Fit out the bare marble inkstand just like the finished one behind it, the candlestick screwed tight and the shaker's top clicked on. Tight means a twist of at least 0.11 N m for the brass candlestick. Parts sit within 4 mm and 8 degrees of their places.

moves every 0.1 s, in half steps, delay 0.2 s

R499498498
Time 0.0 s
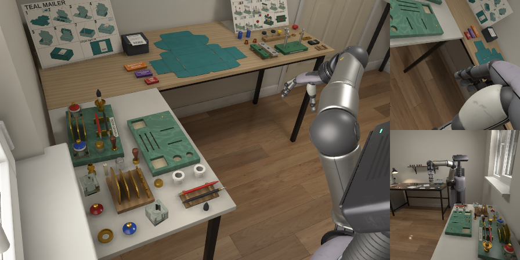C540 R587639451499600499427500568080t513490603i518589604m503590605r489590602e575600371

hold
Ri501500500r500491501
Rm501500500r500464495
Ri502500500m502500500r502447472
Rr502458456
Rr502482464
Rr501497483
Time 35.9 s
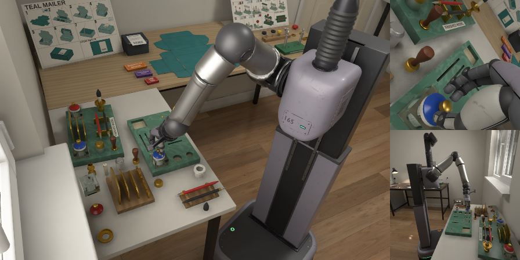C540 R480689446500600500447499585023t512521604i520558605m505558606r492534555e529580425

R503458501497534499500
R502476499497566499500
R501492497499592498500t500502500i500499500m500499500e449514532
R501500497499606498500t501506499i500497499m500497499r500500498e442526528
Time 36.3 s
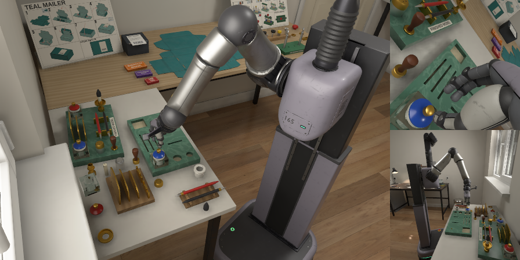C540 R480681447500600499465501594023t512521604i520558605m505558606r492534555e528574432

R502500499501608497500t500501500i500499500m500499500r500499500
R502498499502608499500t500504499i500498499m500497499r500500499e447532525
R496502489500594500500t500500501i500498500m500498500r500500501
R484508469497570503500t500501500i500499500m500499500
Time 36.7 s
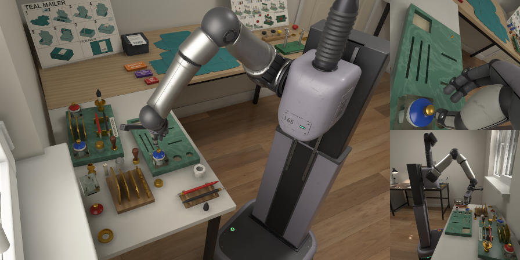C540 R480682447500600499531501595018t513525604i520556605m505556605r492534555e518579437

R473514452495550504500t500503499i500499500m500498499r500500498e476544482
R467518439495540506500t500501500i500501500m501500500r500500501e482550470
R463518434494538506500t500504499i500499500m500498500r500500499e486556462
R462520432494538506500r500500498e486558469
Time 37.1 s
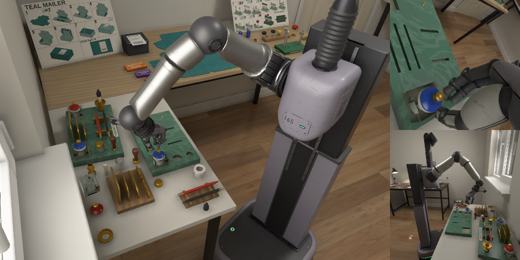C540 R475684439498600497565503576014t513527604i520554605m505553604r492534554e512587435

R462520432494538506500t500498501m500500501r500500501e487562471
R463520434494538508500e483562480
R467522439494536508500m500501500e481562485
R471526448494536508500e488558487
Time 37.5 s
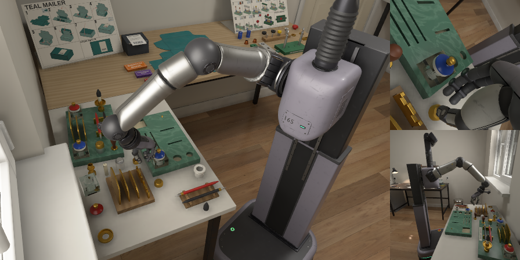C540 R468688427493600495581508558014t513527604i520554605m505553606r492534555e510598430

R481524464495528506500t500499500e491548490
R492514480
hold
hold
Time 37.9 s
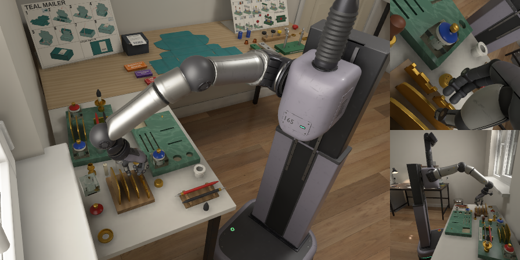C540 R463692420489599495589512543016t513525605i520554605m505553605r492534556e508607428

R503498501
hold
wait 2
R503498501
hold
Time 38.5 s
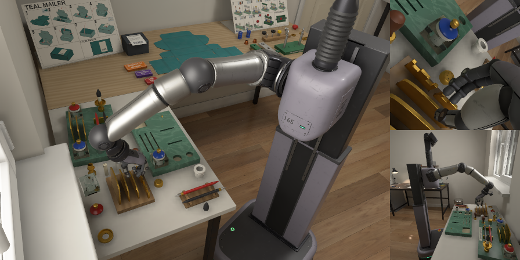C540 R463692420488599494589513543016t513525605i520554605m505553605r492534556e508607428

hold
R501516504500502500500
R500536506t500505500i500497500m500496500
R502546506t500506500
R501540502i500496500m500495500
R503526501t500505500i500496500m500495500
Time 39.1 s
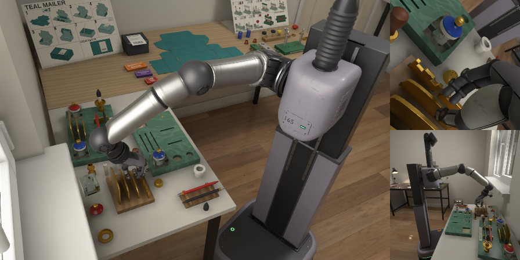C540 R463697421489599494590513542010t513528605i520552605m505551605r492534556e506611429

Rt500505500i500496500m500495500
Rt500505500i500496500m500495500
Rt500500499i500496501m501500500
R502498499t500500499i500496500m500501499
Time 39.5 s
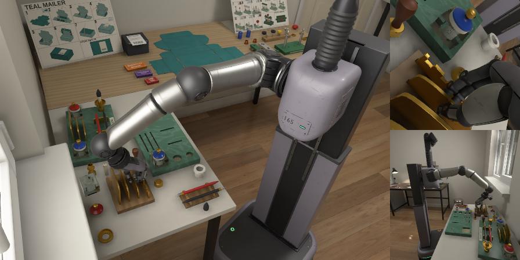C540 R463701421489599494590513542002t513532605i520547605m505546606r492534556e506613429

Rt501511497i499497499m500495498
Rt503529487i497489494m499487493r500500498
Rt506541475i495482490m498481489
R502492499t507543469i495478487m496478485r500500497
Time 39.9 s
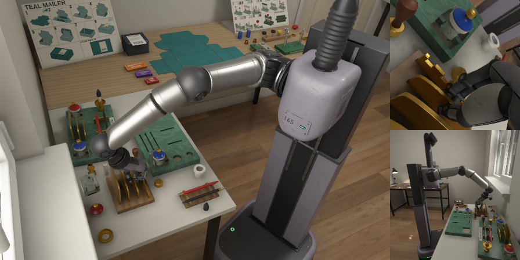C540 R463701421489599494590513542000t513534605i520546606m507545605r492534555e506613429

R502480499i495479488
R502456499r500500498
R503430501499500503500t508541470r500500498
R507404515497500503500e524426495
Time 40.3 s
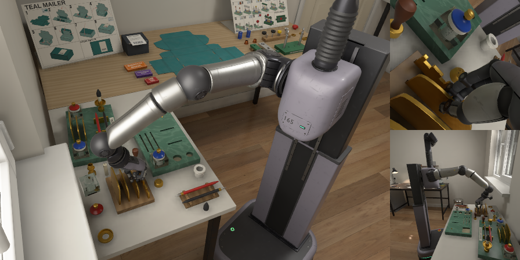C540 R463698421489599494590513542000t512535604i519545605m506545605r492534552e506611429

R513396534495498504500r500500498e532410501
R521418567e531412511
R528452598494500502500r500501498
R533478620494500502500
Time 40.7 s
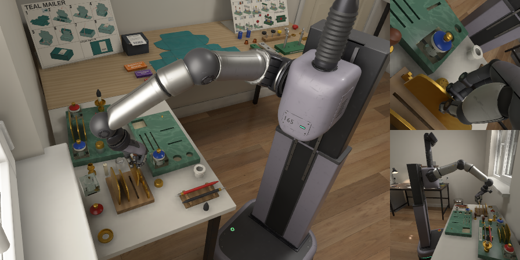C540 R464682426487599492589516542000t513535604i519545605m506545605r492534550e511596429

R535488627494500502500
R537490627497498503500r500501498
R537490627497498503500
R537492627495498504500
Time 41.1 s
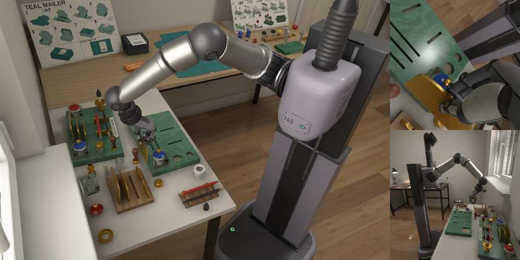C540 R470679448485598488589518542000t513535604i519545605m506545605r492535548e513585437

R536500625
R532526611495500504500
R526554590495500504500
R518564557
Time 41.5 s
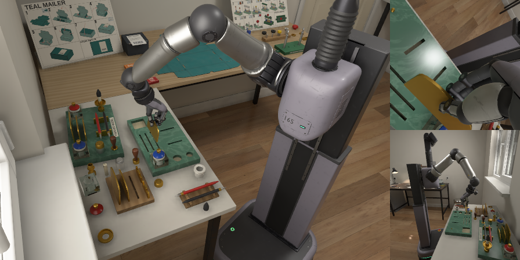C540 R476680470484597485588521542000t513535604i519545605m506545605r492536547e512579446

R509558529498500501500
R504538507498498501500
R502520499
Re495502510
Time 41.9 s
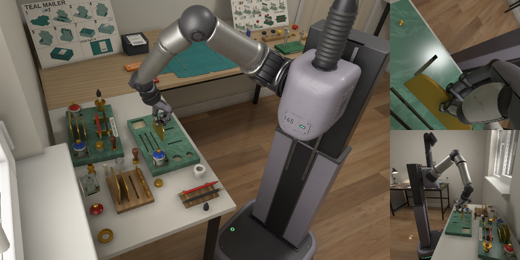C540 R478691478483597482588523542000t513535604i519545605m506545605r492536547e506584452

Rt507541471m497477484r500501500
hold
hold
R494506495498500507500
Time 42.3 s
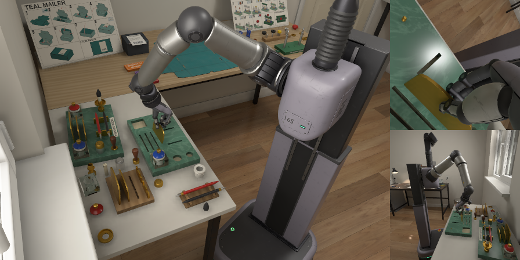C540 R478692477483597482588524542000t512535604i519545605m506545605r492536547e506584453

R489514493495498512500
R492518496495498512500
R500514500
R504510501
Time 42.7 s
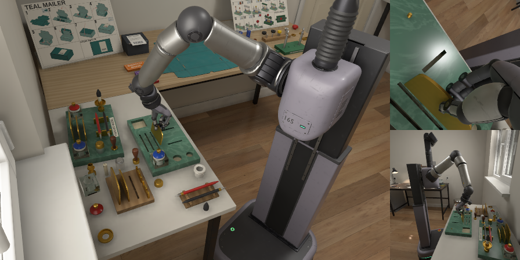C540 R476694477478595480586529542000t512535604i519545605m506545605r492536547e505585454

R506508500501500497500
R496504499506500486500
R485502498512500471500
R478500496518500463500
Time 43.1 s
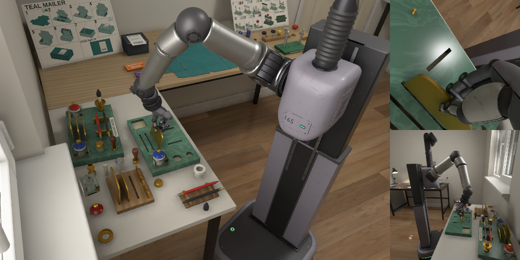C540 R476696477482597481587525543000t512535604i519545605m506545605r492536547e504587454

R479502492522500462500
R490504488522502476500
R500508487521502494500
R505510490516500504500
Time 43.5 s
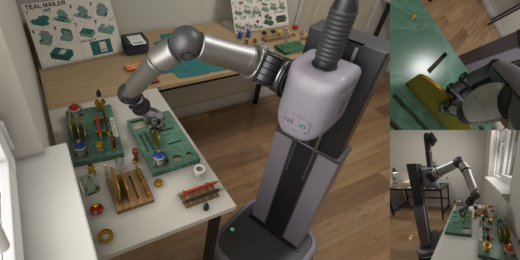C540 R473697476501600494590502544000t512535604i519545605m506545605r492536547e500598448

R505510494
hold
R502502499
hold
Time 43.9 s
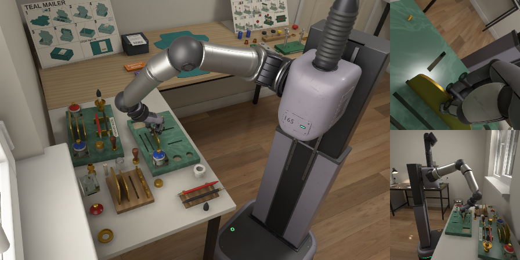C540 R474699475500600499590501544000t512535604i519545605m506545605r492536547e500601444

hold
R502500499t503523489i498489495m499487493
Rt500501500i500499500m500499500
Rt500499500i500501500m501501500
Rt500498500i500503500m502503500
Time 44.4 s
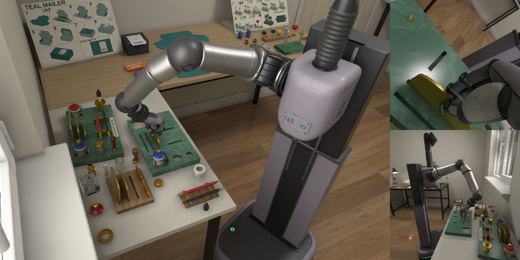C540 R474699475499600499590501544000t512535605i520546605m503545605r492536547e500601444

Rt500498499i500504499m501504499
Rt500493500i500507500m500506500r500499502
Rt500494500i500505500r500499504
Ri500502500m500502500r500499504
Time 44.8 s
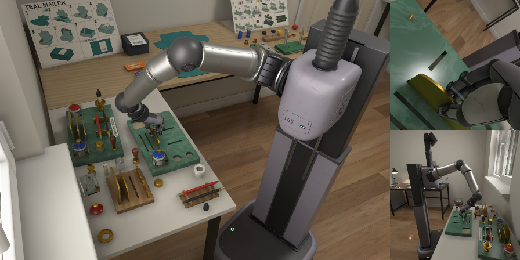C540 R474699475499600499590501544007t512530605i520550605m506550605r492536547e500601444

Rr500499505
Rr500499504
Rr500499503
R502496499r500499502
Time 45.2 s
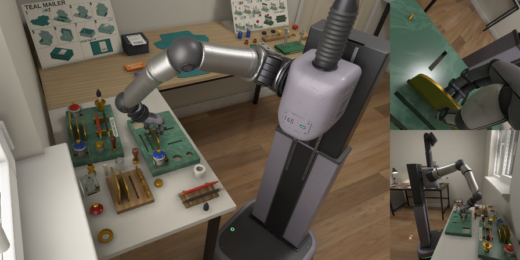C540 R474699475499600499590501544014t512526605i520553605m505552605r492535553e500601444

hold
R502494499
R502478499
R502450499
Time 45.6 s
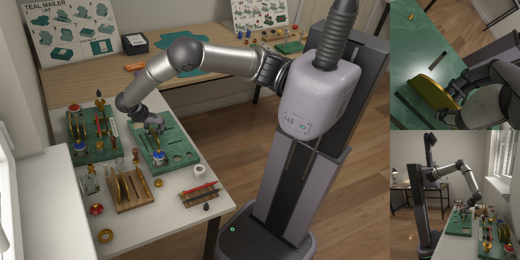C540 R474699475499600499590501544014t512526605i520553605m506552605r492534555e500601444

R496436480499500503500
R488442447499500504500
R477458413497500505500
R470474390497502505500
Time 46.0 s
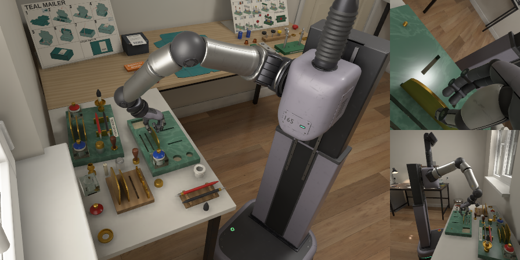C540 R473691473499600499590502544014t512526605i520553605m506552605r492534555e504594442

R467484380497502505500t500499499i500501500m500502500
R467488378497502505500
R467488380497500505500t500499500
R467488380496500508500
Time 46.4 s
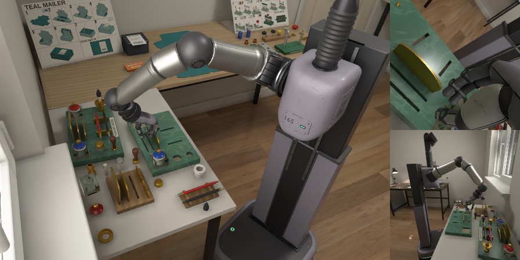C540 R467687454495600498590505543015t512526604i520553605m506553605r492534555e507596435

R469488378496500508500
R469488378496502508500
R473496391
R478512415497500505500
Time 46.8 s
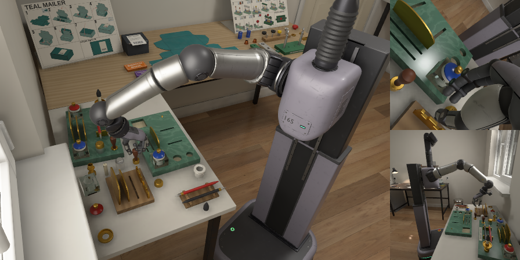C540 R460684429491599496590510543016t512525604i520553605m506554605r492534555e507603430

R485520446497500505500
hold
R500504492
hold
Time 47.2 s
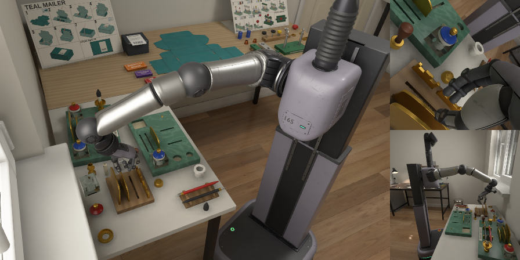C540 R456687418489599495590512542016t512525604i520553605m506554605r492534555e505613429

hold
R502518499
R502538499t500505500i500497500m500496500
R502548499i500496500m500495500
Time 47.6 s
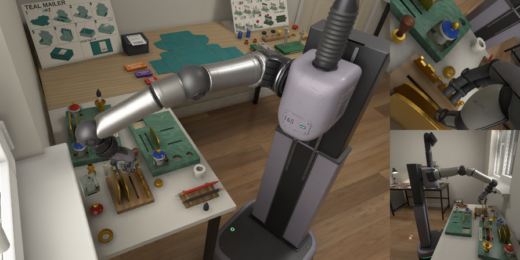C540 R456688417488599495590513542016t512525604i520553605m506554605r492534555e505613429

R502542499t500505500i500496500m500495500
R502524499t500505500i500496500m500495500
Rt500505500i500496500m500495500
Rt500505500i500496500m500495500
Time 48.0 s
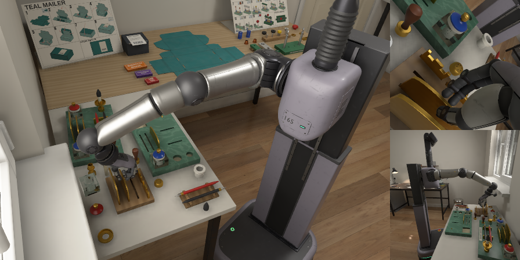C540 R456695417488599495590513542007t512530605i520550605m506549605r492534555e504620430

Rt501500500i500496500m499500500
Rt500500499i500495500
R502500499t502519493i498493497m499491496r500500499
Rt505535481i496486492m499483490r500500498
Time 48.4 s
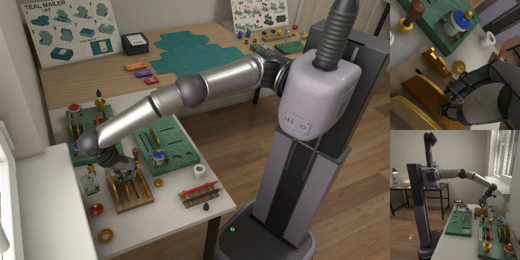C540 R456696417488599495590513542002t512531605i520546606m505546606r492534555e504620430

Rt508544469i495480487m499479486r500500497
Rt508541470
R502494499r500500498
R503486501t507540471i497480489r500500498
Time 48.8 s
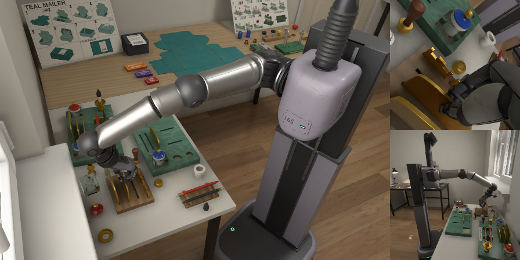C540 R456696417488599495590513542000t513535604i518545605m505545605r492534553e504620430

R503468501r500500498
R502448499e510466491
R502422499t506540471r500500498
R502404499
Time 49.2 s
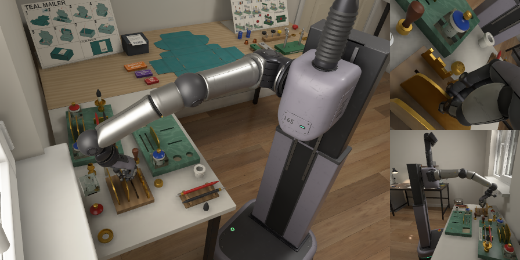C540 R456693417488599495590513542000t513535604i519545605m505545605r492534550e505616429

R503394501
R503396501i496479488r500501499
R504412501
R504434501500494500500
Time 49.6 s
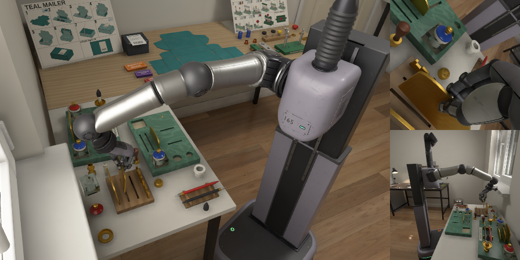C540 R456677417488599494590513542000t513535604i519545605m505545605r492534549e508606429

R504462499504460501500r500501499
R502482499509422503500
R504494499513394507500
R504496501515384508500
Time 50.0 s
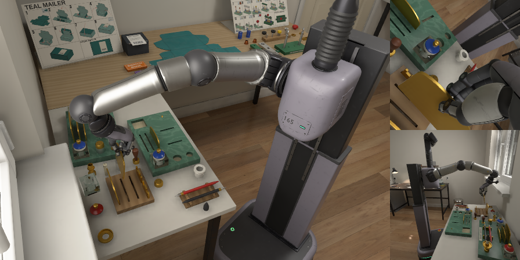C540 R456667417488599494583513554000t514535604i519545605m505545605r492535548e511601427

R504496501515382508500
R503496501515382508500t505539472r500501499
R503496501514382506500
R503496503514382506500e564438497
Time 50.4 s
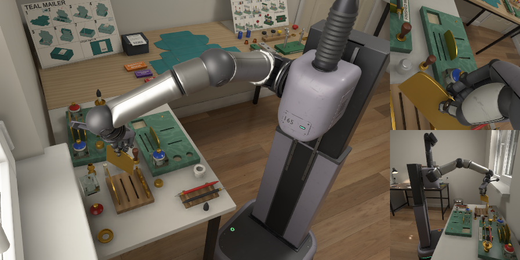C540 R456666417488599494527509596000t513535604i519545605m505545605r492535547e524593419

R503494503515382508500e550430518
R504496499513382507500
R503496497513382507500
R504498501512388505500
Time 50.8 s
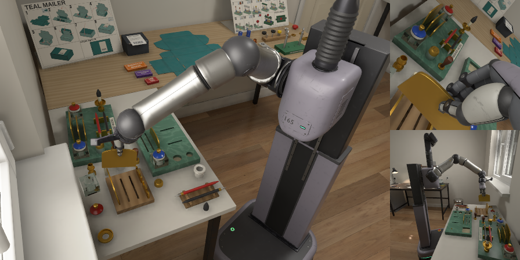C540 R455666418488599495455499589000t513535604i519545605m505545605r492536547e534582420

R507502523510412497500
R508508548507440487500
R508514567504460480500t504539472
R508516573504466478500
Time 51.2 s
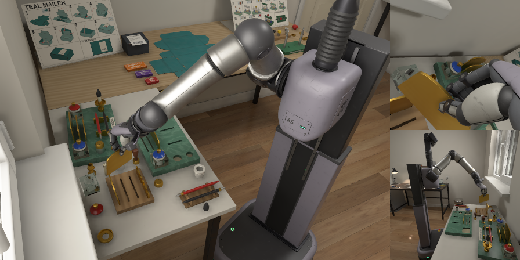C540 R456667420492600495411494545000t513535604i519545605m505545605r492536546e537575425

R510518572504466478500
R510518574506466477500
R513518576506464479500
R512518580507462481500
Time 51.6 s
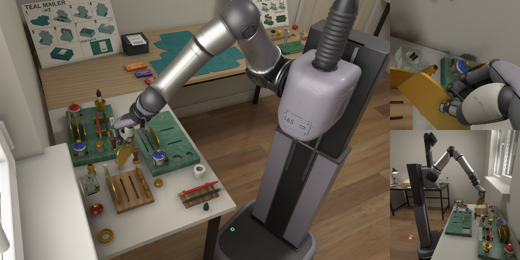C540 R458671433506600498403507523000t513535604i519545605m505545605r492536546e527570440

R513520582505460484500
R513520584505460488500
R516522587506460492500
R516522587505460494500
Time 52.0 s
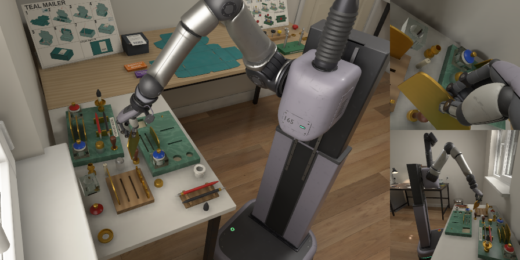C540 R461675449518598505402518497000t513535604i519545605m505545605r492536546e519568459

R517526583505458496500
R514530573505458496500t504539472m498479485
R512540553505462496500
R507542529505468496500
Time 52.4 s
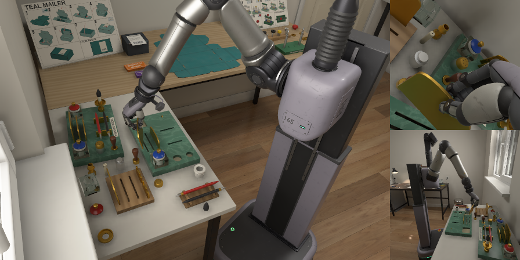C540 R463680465519597513406522472000t513535604i519545605m505545605r492536546e516570477

R504534513504480499500
R503518503502488499500
hold
hold
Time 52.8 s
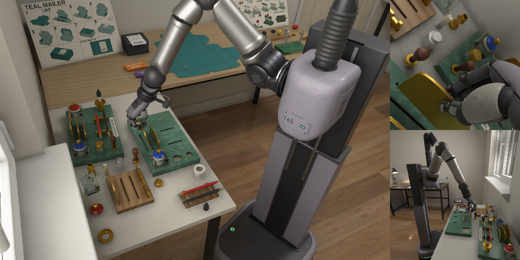C540 R464687469518597518412524459000t513535604i519545605m506545605r492536546e512574482

R502498499
hold
hold
Rt503539473i496480489
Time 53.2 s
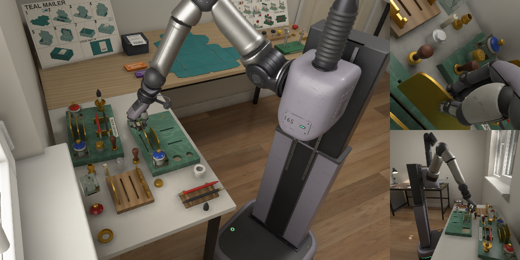C540 R464687469518597518412524458000t513535604i519545605m506545605r492536546e512575483

hold
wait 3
R511506501503496495500
R516514504506492492500
R513516502506492492500
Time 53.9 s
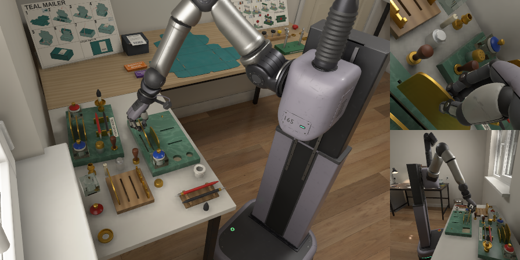C540 R464688469518597518413525458000t513535604i519545605m506545605r492536546e512575484

R504512501
R499510496
R499510498501500502500
R508506498495500510500
